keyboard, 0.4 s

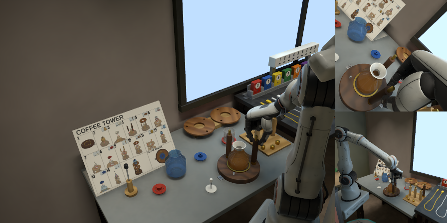R 327 778 1005, -1 100 -1, -75 0 66, 9, tips 22 44 176, 22 84 178, 10 64 89, -14 61 80, -31 59 73. Base. Camera 935, -4 52 85, 100 7 0

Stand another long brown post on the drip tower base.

> a1 f1 w1 z6 thumb -5 -20 4 index 1 17 4 middle 0 -1 4 ring 0 -1 4 little -1 -1 3
